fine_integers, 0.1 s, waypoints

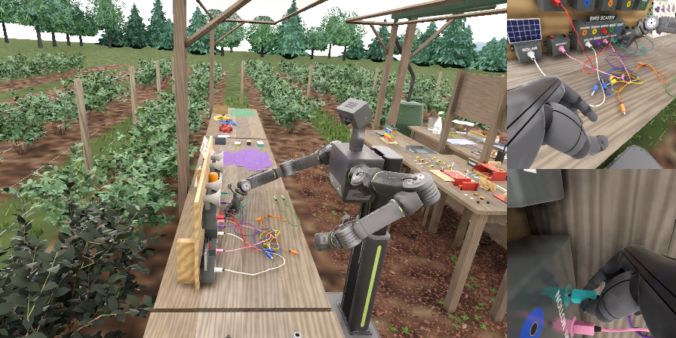R 676 -157 848, 69 68 -24, -18 -17 -97, 0, tips 9 31 104, 14 50 105, 5 38 53, -9 36 47, -18 35 43. L 271 373 1021, -36 -66 -66, -93 34 18, 11, tips 12 -23 105, 13 -56 105, 5 -37 62, -8 -34 56, -18 -33 50. Base. Camera 668 1474 1739, -8 -93 -35, -100 7 5
67556,-15737,84751,-17077,7202,-5511,13,902,3121,10362,1352,4986,10540,507,3803,5295,-853,3611,4663,-1838,3544,4264,27124,37312,102141,14115,-18526,4251,1089,1202,-2284,10457,1319,-5600,10535,510,-3665,6207,-825,-3367,5557,-1801,-3295,5018,0,0,0

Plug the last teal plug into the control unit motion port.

68662,-15722,84937,-17259,7636,-5215,0,1603,5698,9167,1846,2308,9190,499,3816,5217,-805,3472,4780,-1785,3452,4258,27186,37327,102115,14124,-18488,4306,1044,1218,-2289,10458,1311,-5540,10533,507,-3674,6225,-836,-3385,5504,-1782,-3304,5021,-3,-19,1
